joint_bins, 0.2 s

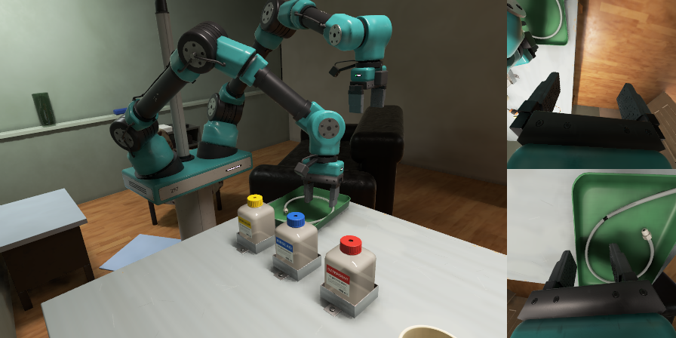R joints -21 58 84 -36 53 -59, 710 -39 63, 4 -16 -99, -96 -27 1, 56. L joints -15 42 73 -20 72 19, 717 172 275, 0 0 -100, 7 100 0, 94. Camera 1158 -673 433, -70 63 -34, 69 72 -7

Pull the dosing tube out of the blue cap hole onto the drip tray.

124 118 128 134 137 124 151 128 128 128 128 128 128 255
